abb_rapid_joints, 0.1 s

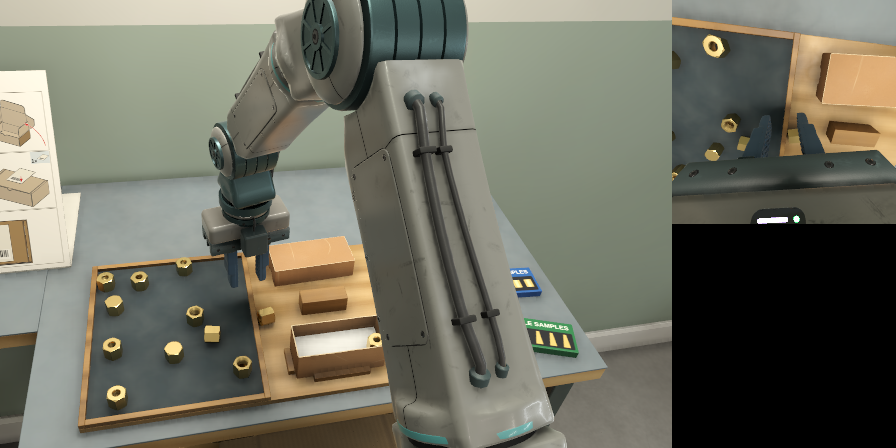R joints -3 43 8 98 -9 39 6, 589 85 868, 0 0 -100, 17 -99 0, 31. Torso joints 534. Base. Camera -36 171 1509, 72 -25 -65, -25 -96 9
MoveAbsJ [-3.3,42.9,8.1,98.3,-8.9,39.5,6.3], vmax, fine, tool0;
g_MoveTo 31.2;
Set_torso [534.3];
Set_base [0.0,0.0,0.0];

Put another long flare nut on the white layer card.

MoveAbsJ [-7.0,48.5,8.7,87.3,-9.4,44.9,6.7], vmax, fine, tool0;
Set_base [0.1,0.0,0.0];
